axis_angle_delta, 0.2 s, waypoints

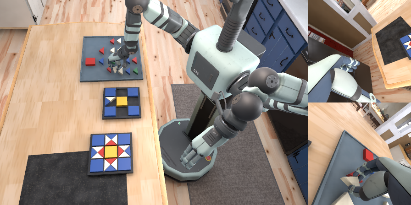R 374 -424 57, 0 1 -100, 59 -81 0, 18, tips 13 23 104, 20 54 105, 5 53 105, -8 35 48. L 475 282 412, 0 1 -100, -100 0 0, 81, tips 13 10 103, 18 -89 104, 3 -89 105, -11 -90 102. Base. Camera 760 390 1021, -38 -42 -82, -82 57 8

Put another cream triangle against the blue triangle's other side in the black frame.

right position: 3.7 3.8 0.2; rotation: 0.00 0.00 -1.00 15.4; gripper: 0.3; thumb: 0.1 0.7 -0.1; index: -0.1 -0.4 -0.1; middle: 0.0 -0.3 -0.1; ring: 0.0 0.0 0.0
left position: -0.3 0.0 0.6; rotation: 0.07 -1.00 -0.03 0.8
base: 0.0 0.0 0.0
